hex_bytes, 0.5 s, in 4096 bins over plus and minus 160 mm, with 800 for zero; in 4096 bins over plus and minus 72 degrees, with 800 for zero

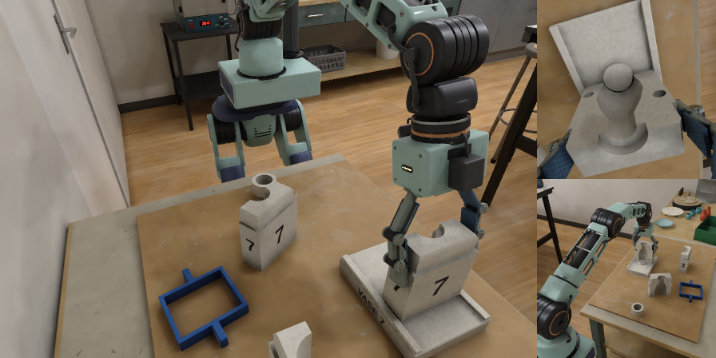R 218 381 322, 11 96 -24, 93 -1 37, 109. Base. Camera 1308, -2 58 81, 100 4 0

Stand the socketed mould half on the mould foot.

82B7FF8458008008004A3800800800
